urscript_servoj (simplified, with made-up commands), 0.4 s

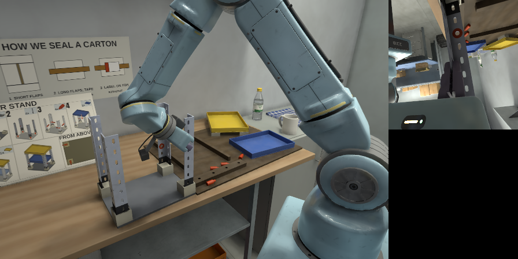R joints -1 33 15 115 -69 85 133, 456 -22 177, -25 -65 -72, 93 -37 1, 2. Torso joints 579. Base. Camera 90 480 480, 52 -77 -38, -83 -56 -1
servoj([-0.0240, 0.5686, 0.2682, 2.0093, -1.2028, 1.4903, 2.3163])
rq_move(248)
set_torso([0.579])
set_base([0.000, 0.000, 0.0000])

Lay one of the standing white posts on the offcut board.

servoj([-0.0216, 0.5835, 0.2863, 1.9965, -1.2316, 1.5320, 2.3061])
rq_move(255)
set_base([0.000, 0.000, 0.0005])
